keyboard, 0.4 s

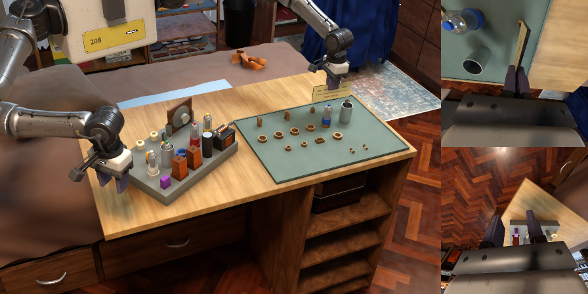R -254 850 919, 0 100 0, -89 0 46, 42. L 415 938 1538, 2 100 -3, -30 3 95, 3. Base. Camera 1829, 1 62 78, 100 -1 0

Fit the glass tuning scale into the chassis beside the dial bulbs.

L> a46 r26 s22 e16 x3
